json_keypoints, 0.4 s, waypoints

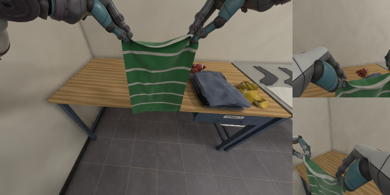R 621 -119 1243, -5 60 -80, 90 37 22, 0, tips 21 47 153, 32 64 155, 5 59 154. L 618 111 1239, 29 -61 -74, -93 0 -36, 0, tips 20 -47 154, 30 -64 155, 5 -59 154. Base. Head 5 45. Camera 236 7 1325, 70 6 -71, 9 -100 0
{"right": {"points": [626.7, -190.3, 1339.3, 611.6, -122.6, 1240.9, 629.7, -115.3, 1245.2], "thumb": [20.8, 47.1, 153.2], "index": [32.1, 63.6, 154.8], "middle": [5.1, 58.9, 153.7]}, "left": {"points": [583.6, 183.4, 1327.9, 609.0, 110.5, 1235.5, 627.6, 110.6, 1242.7], "thumb": [20.1, -47.0, 154.2], "index": [30.3, -63.7, 155.2], "middle": [5.1, -58.5, 153.6]}, "base": [0.0, 0.0, 0.000], "head": [0.087, 0.785]}

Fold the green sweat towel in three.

{"right": {"points": [622.1, -191.7, 1281.6, 612.4, -126.7, 1180.7, 631.1, -119.5, 1185.5], "thumb": [24.9, 77.7, 140.2], "index": [28.5, 44.0, 145.3], "middle": [6.5, 51.0, 149.1]}, "left": {"points": [589.2, 184.1, 1270.8, 610.1, 112.1, 1176.5, 629.1, 112.1, 1182.8], "thumb": [25.2, -80.9, 140.4], "index": [28.4, -42.0, 146.2], "middle": [6.7, -51.1, 149.6]}, "base": [-0.1, 0.0, 0.000]}
